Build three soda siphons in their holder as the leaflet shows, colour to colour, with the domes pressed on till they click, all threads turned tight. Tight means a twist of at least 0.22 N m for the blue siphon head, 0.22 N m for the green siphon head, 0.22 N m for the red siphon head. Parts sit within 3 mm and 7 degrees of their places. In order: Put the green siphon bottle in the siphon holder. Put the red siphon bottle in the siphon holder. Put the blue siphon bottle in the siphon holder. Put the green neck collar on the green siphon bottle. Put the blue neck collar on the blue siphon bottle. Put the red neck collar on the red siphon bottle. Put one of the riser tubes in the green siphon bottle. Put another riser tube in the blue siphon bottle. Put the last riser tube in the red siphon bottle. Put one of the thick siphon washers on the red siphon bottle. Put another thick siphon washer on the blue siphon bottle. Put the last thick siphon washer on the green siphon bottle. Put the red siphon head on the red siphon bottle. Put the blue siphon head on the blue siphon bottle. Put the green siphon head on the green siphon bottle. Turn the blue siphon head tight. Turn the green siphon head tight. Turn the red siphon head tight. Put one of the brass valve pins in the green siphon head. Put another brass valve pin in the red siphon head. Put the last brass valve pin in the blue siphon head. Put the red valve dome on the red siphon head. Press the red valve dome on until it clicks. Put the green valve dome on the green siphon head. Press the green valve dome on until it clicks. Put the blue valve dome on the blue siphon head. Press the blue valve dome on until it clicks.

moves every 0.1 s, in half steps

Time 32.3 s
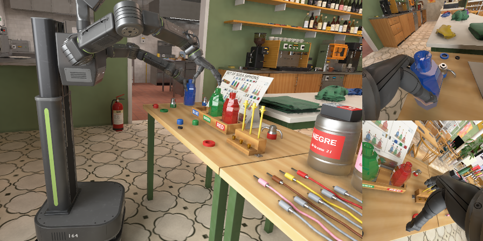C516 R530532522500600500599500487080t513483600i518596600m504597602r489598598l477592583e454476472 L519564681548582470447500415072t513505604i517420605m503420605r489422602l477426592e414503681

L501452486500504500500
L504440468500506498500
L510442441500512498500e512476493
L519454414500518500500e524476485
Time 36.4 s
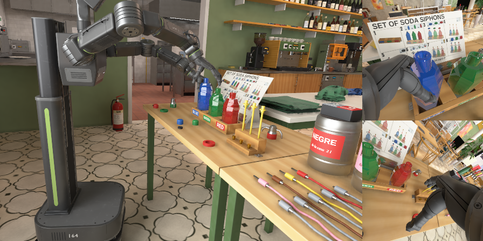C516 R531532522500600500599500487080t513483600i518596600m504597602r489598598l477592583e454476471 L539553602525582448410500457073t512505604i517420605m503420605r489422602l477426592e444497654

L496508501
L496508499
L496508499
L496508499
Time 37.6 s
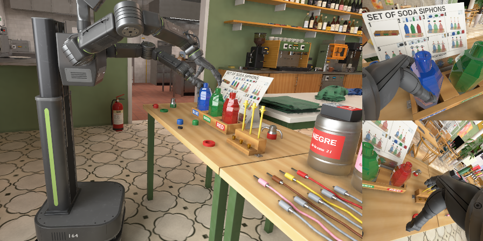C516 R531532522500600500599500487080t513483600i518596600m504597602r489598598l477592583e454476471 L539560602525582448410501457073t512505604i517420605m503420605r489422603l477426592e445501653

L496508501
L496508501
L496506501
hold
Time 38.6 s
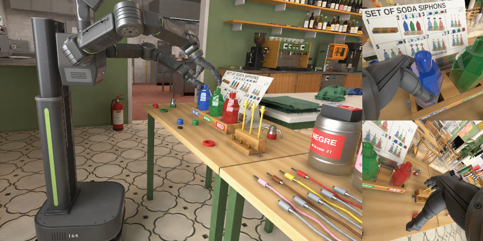C516 R530532522500600500599500487080t513483600i518596600m504597602r489598598l477592583e454476472 L539562602525582448410501457076t513507604i518419605m503418605r489421602l477426592e446502653

Lt500501499i500499500m500499500r500498500l501500500
L498496501t499501499i500499500m500498500r500498500l500499500
L498482501t499505498i500495500m500494500r500494500l500495498
L496462501t499512495i499485495m500486496r500485496l500489495
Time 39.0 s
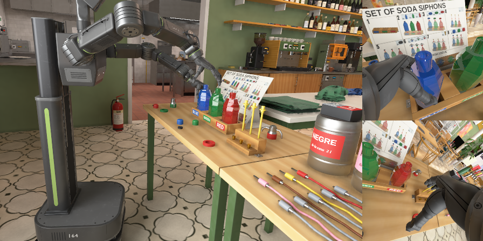C516 R530532522500600500599500487080t513483600i518596600m504597602r489598598l477592583e454476472 L539562602525582448410500457080t512509603i518415605m503415605r489418602l477424591e446502653

L493434502502500500500t497511495i500488495m500488496r500485496l500485492
L488418507504504501500t500506497i500494496
L471434528510510500500t501501500i500496498l499492495e477454525
L449468549518516502500t503498501i500496497l499495496e461462544
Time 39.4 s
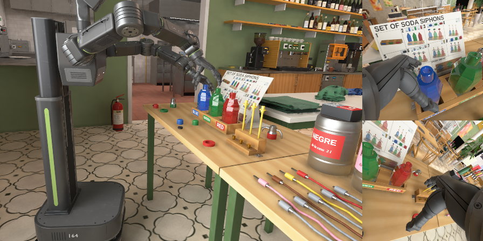C516 R530532522500600500599500487080t513483600i518596600m504597602r489598598l477592583e454476472 L537550604524583450409502459080t512519598i517406602m503403602r489403599l477409583e443495656

L432506570524520504500e452474554
L422530578527524507500t500499501i500497498
L414542576529526507500t499500500
L406546566529526507500e440512560
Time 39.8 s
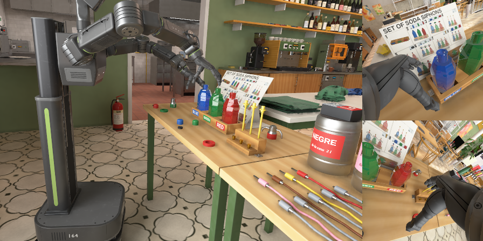C516 R530532522500600500599500487080t513483600i518596600m504597602r489598598l477592583e454476472 L524553617516591461404505472080t513518600i517405602m503403602r489403599l476406581e433491666

L397548551532528506500e439522557
L391550535532528506500l500500501e443520548
L387550516531528507500e447518541
L385550501531526507500e450526537
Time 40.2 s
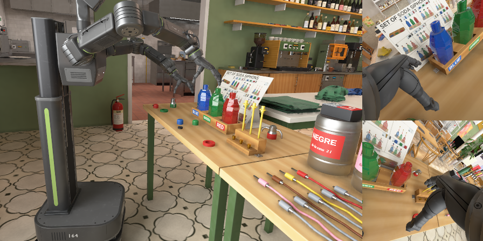C516 R530532522500600500599500487080t513483600i518596600m504597602r489598598l477592583e454476472 L505562625508597477401505489080t513517599i517406602m503403602r489403599l476405581e422495676

L384548486529526507500
L384548478529526507500
L396550477525524506500
L414554479521518505500
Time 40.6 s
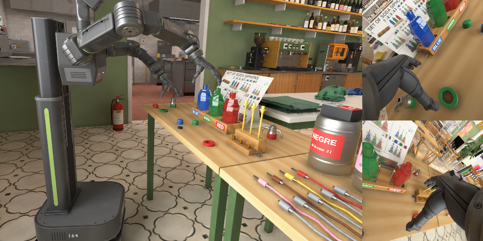C516 R530532522500600500599500487080t513483600i518596600m504597602r489598598l477592583e454476472 L485571623502600494400503506080t513517599i517406602m503403602r489403599l476406581e415499681

L444552486514512503500e497536503
L469546493
L488530497
hold
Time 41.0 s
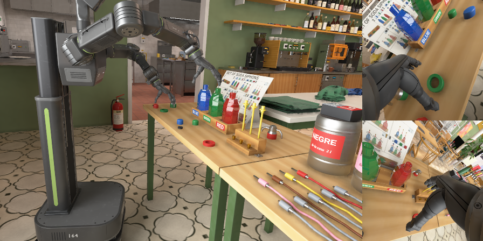C516 R530532522500600500599500487080t513483600i518596600m504597602r489598598l477592583e454476472 L478578621501600500401501511080t513517599i517406602m503403602r489403599l476406581e415505681

hold
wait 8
Li501497498
Lt500499501i501499499m500501500r500508502l500501501
Lt500496503i502502501m501504502r501536500l501518508
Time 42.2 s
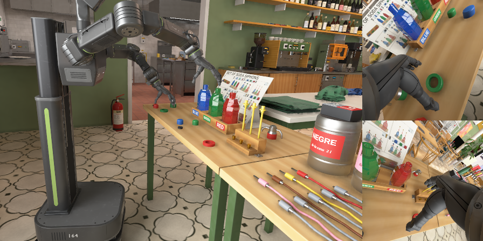C516 R530532522500600500599500487080t513483600i518596600m504597602r489598598l477592583e454476472 L478580621501600500401501511080t512517600i518407603m503403602r489408600l476407582e415505681

Lt500494503i502504502m502506503r502558479l504546503
Li502503501m502506503r502550461l506557479
Lt500496502i501502501m501504502r502526460l505540463
Lr501506477
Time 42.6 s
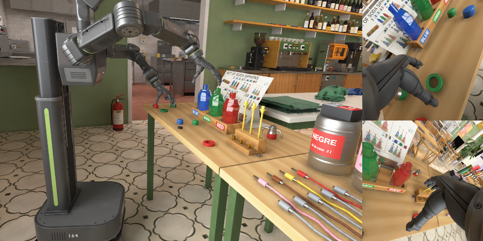C516 R530532522500600500599500487080t513483600i518596600m504597602r489598598l477592583e454476472 L478580621501600500401501511080t512511603i520411604m505410605r491466561l482467560e415505681

hold
Lr500500497
L500506498t500494501i500505501m500506500r500500498l500500496
L500518498t500488501i500511501m500512500
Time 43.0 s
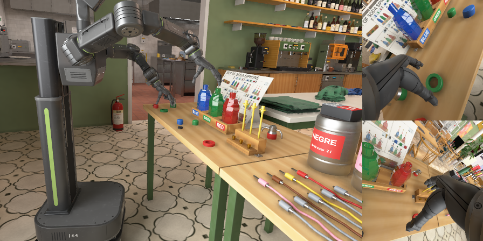C516 R530532522500600500599500487080t513483600i518596600m504597602r489598598l477592583e454476472 L478580621501600500401501511080t512508604i520414605m505414605r491466556l482467551e415505681

L500532498500502500500t500491501i500508501m500502500l500500498
L500544498t501488503i500505501m500504501r500500499l500500499
L499546498t500505500i500501500m500503500r501500500
L499540498t500502499i500502500r500500501
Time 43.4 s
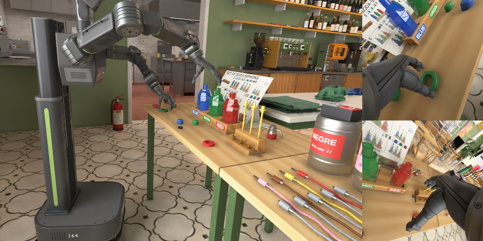C516 R530532522500600500599500487080t513483600i518596600m504597602r489598598l477592583e454476472 L479588621500600500401500512067t513500606i520422606m505420606r492466555l482467550e417509680

L498528500500500500500t500504498m500504499
Lt500499499m500502500
Lt500497500
Lt500482501i500508500m500511500r500500498
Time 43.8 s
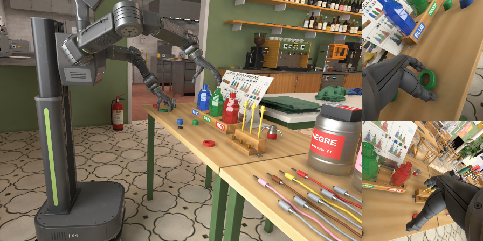C516 R530532522500600500599500487080t513483600i518596600m504597602r489598598l477592583e454476472 L479590621501600500401501512067t513501605i520422606m505421605r491466556l482467550e418510680

Lt502464497i499517500m500519498l501500498
Lt503458494i499520499m500521497r500500497
L500506502t502469494i499514498l501499498
L500500502t501479495i499509498m500511498r500500498l501500498
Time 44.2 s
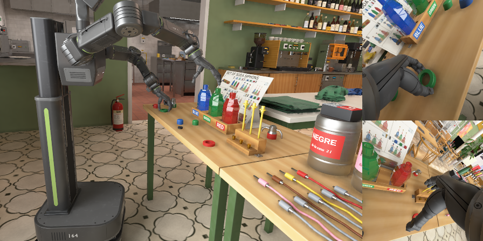C516 R530532522500600500599500487080t513483600i518596600m504597602r489598598l477592583e454476472 L478589621500600500401500512044t513490605i520432606m505433604r492466553l482467547e418510679

L500498500t500489498i500505499m500507499r500500498
Lr500500498l500500498
Li500504500r500500498l500500498
hold
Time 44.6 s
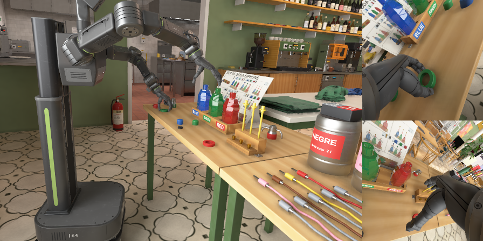C516 R530532522500600500599500487080t513483600i518596600m504597602r489598598l477592583e454476472 L479589621500600500401500512045t513491605i520432605m505433604r492467551l482467545e418510680

Lr500500498l500499498
hold
hold
L498486500r500499498l500499499
L498470500
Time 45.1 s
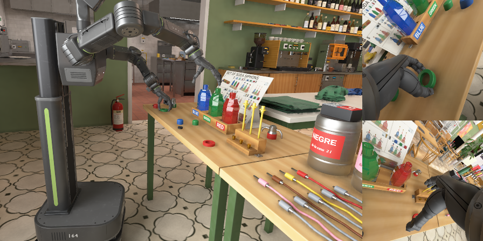C516 R530532522500600500599500487080t513483600i518596600m504597602r489598598l477592583e454476472 L479588621500600500401500512045t513491605i520432605m505433605r492466548l482466543e418510680

L498448500e495468505
L498430500
L500410500
L498396500r500499499
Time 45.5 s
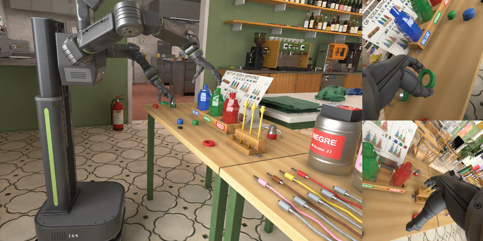C516 R530532522500600500599500487080t513483600i518596600m504597602r489598598l477592583e454476472 L479575621500600500401500512045t513490605i520432605m505433605r492466548l482465543e415504681

L498386500
L499382498
L499382498e481450502
L499382498
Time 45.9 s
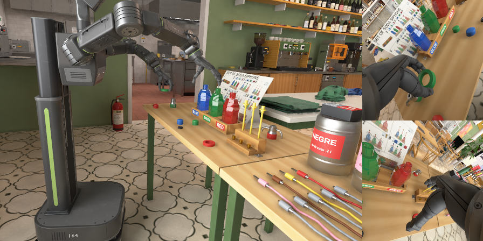C516 R530532522500600500599500487080t513483600i518596600m504597602r489598598l477592583e454476472 L479554621501600500401501512045t513490605i520432606m505433605r492465547l482465543e410496683

L498382500
L498386500
L498400500
L499416498
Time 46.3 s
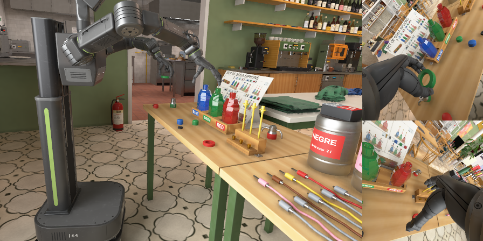C516 R530532522500600500599500487080t513483600i518596600m504597602r489598598l477592583e454476472 L479535621500600500401500512045t513490605i520432606m505433605r492465547l482465543e407489683

L499436498e498472493
L498456500
L498474500
hold
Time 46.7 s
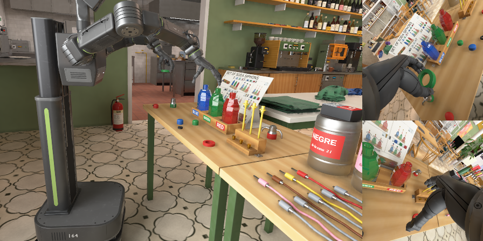C516 R530532522500600500599500487080t513483600i518596600m504597602r489598598l477592583e454476472 L479528621500600500401500512045t513490605i520432606m505433605r492465547l482465543e406485682

hold
hold
hold
B506502496
B516506490
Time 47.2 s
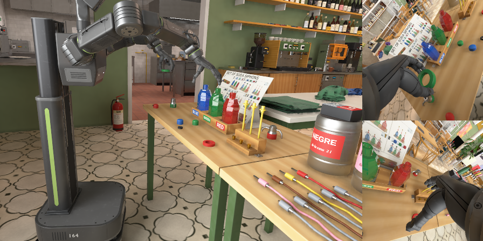C516 R531532521500600500599500487080t513483600i518596600m504597602r489598598l477592583e454476472 L480527620501600500401501513045t513490605i520432606m505433605r492465547l482465543e407485682

B527511483
L507504504500500502500 B537514477
B545516473
B549518470
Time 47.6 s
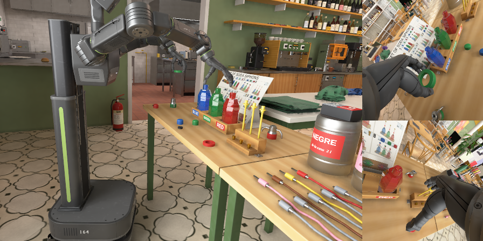C516 R545532518500600500598500479080t513483600i518596600m504597602r489598598l477592583e463476474 L501528621500600500402500520045t513490605i520432606m505433605r492465547l482465543e430485686

B551519468
B550518468
B547517471
L494498497 B541515475
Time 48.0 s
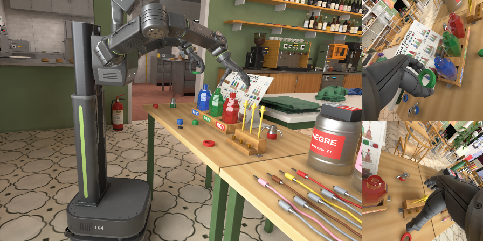C516 R561533512499600500596500470080t513483600i518596600m504597602r489598598l477592583e475476475 L527528618500600500404500529045t513490605i520432606m505433605r492465547l482465543e462485690

B533512479
B523508485
B512504493
hold
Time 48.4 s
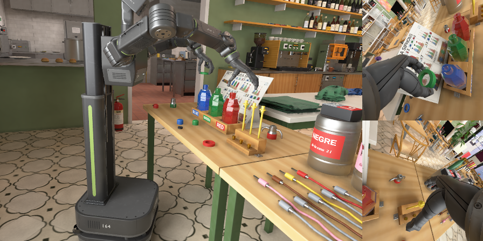C516 R567533509499600500594500467080t513483600i518596600m504597602r489598598l477592583e481476475 L537528616500600500405500532045t513490605i520432606m505433605r492465547l482465543e478485691

hold
hold
hold
hold
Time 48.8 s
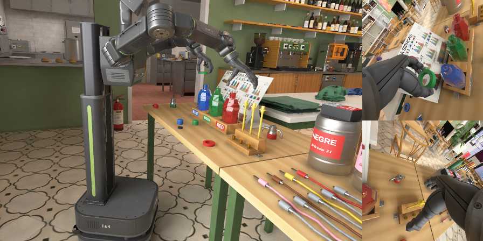C516 R567532509500600500594500467080t513483600i518596600m504597602r489598598l477592583e481476475 L536528616500600500405500532045t513490605i520432606m505433605r492465547l482465543e478485691

hold
Lt499488499i499505500m500508498r499499500
hold
hold
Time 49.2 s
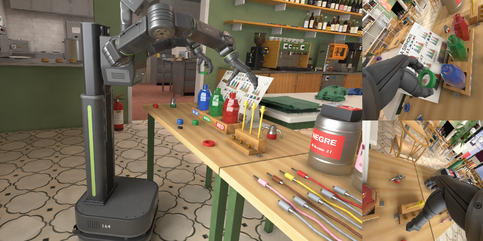C516 R567532509500600500594500467080t513483600i518596600m504597602r489598598l477592583e481476475 L536528616500600500405500532045t512491605i520432606m505433604r491464547l482465543e478485691

hold
L504500482500502500500
L511502460500504500500
L522506429500506500500
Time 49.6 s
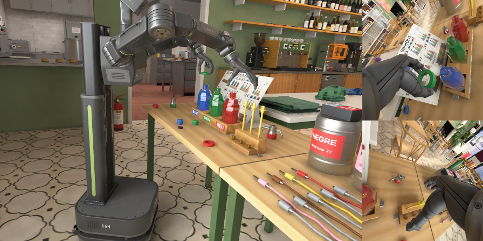C516 R567532509500600500594500467080t513483600i518596600m504597602r489598598l477592583e481476476 L538528612500600500406500533045t512491605i520433606m505433604r491464547l482465543e481484689

L533508403500508500500
L537510385500510500500e583470406
L539510379500510498500e579474398
L539510375498510498500e575484392
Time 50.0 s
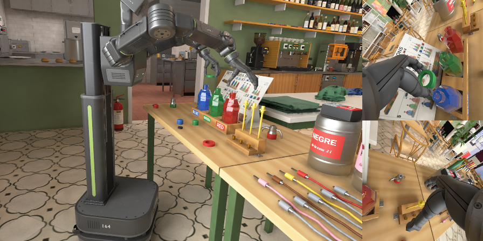C516 R567532509500600500594500467080t513483600i518596600m504597602r489598598l477592583e481476476 L545530592499600501408499539045t512491605i520433606m505433604r491464547l482465543e494479674

L539510377498510498500e567492392
L535518387498510498500e557500398
L531528407498508498500
L520534439
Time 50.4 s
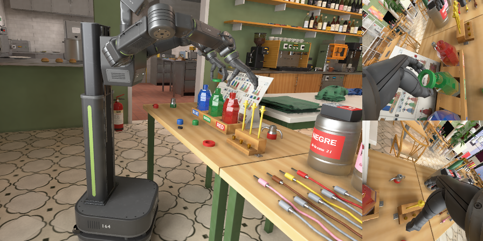C516 R567532509500600500594500467080t513483600i518596600m504597602r489598598l477592583e481476475 L551534573499600501410499544045t512491605i520433606m505433604r491464547l482465543e505478656

L509536470
L502526490
Lt501487499i499504499
hold
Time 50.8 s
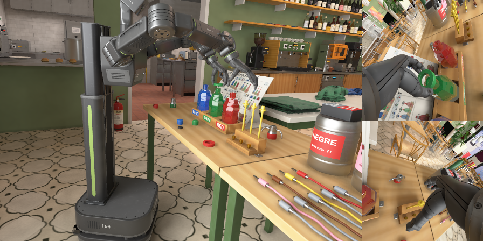C516 R567532509500600500594500467080t513483600i518596600m504597602r489598598l477592583e481476475 L552538571500600500410500544045t512491605i520432605m505433604r491464547l482465543e507481652

hold
hold
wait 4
L498498504
hold
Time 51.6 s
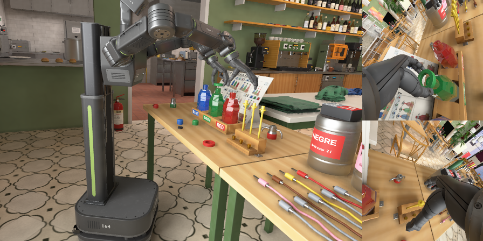C516 R567532509500600500594500467080t513483600i518596600m504597602r489598598l477592583e481476475 L553538571500600500410500544045t512491605i519432605m505433604r491464547l482465543e507481652

hold
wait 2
L496504502502502502500
L496508502504502504500
L496512502
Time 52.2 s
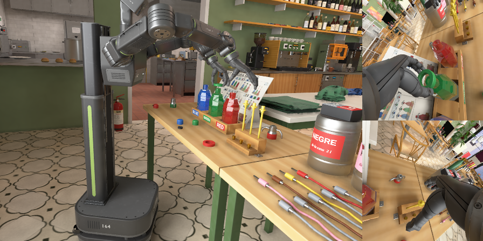C516 R567532509500600500594500467080t513483600i518596600m504597602r489598598l477592583e481476475 L552539571499600501411499545045t512491605i519432605m505433604r491464547l482465543e507481652

L498510500
L498510500
L498510502
L496512502
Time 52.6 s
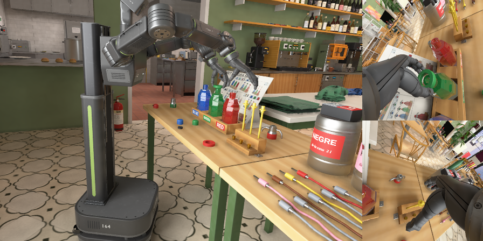C516 R567532509500600500594500467080t513483600i518596600m504597602r489598598l477592583e481476475 L552541571498600502411498545045t512491605i519432605m505433604r491464547l482465543e508482652

L496512502
L498512500
L498512502
L498496502
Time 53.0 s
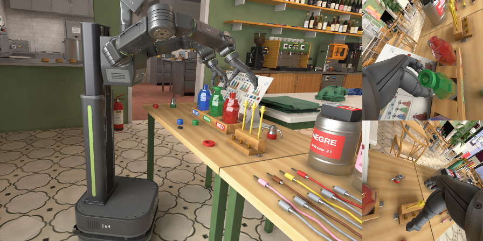C516 R567532509500600500594500467080t513483600i518596600m504597602r489598598l477592583e481476475 L552543571498600502411498545045t512490605i519432605m505433604r491464547l482465543e508483652

hold
hold
hold
hold
hold
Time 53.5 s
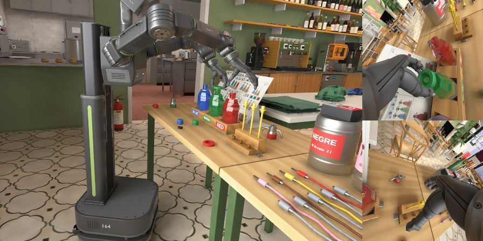C516 R567532509500600500594500467080t513483600i518596600m504597602r489598598l477592583e481476475 L552542571498600502411498545045t513490605i519432605m505433604r491464547l482465543e508483652

L498486502
L496478502
L496480502
hold
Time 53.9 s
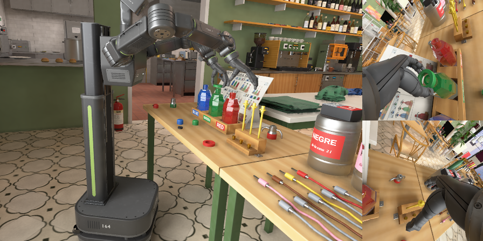C516 R567532509500600500594500467080t513483600i518596600m504597602r489598598l477592583e481476475 L552540571498600502411498545045t513491605i519432605m505433604r491464547l482465543e508482652

Lt499488499
L500498500
hold
hold
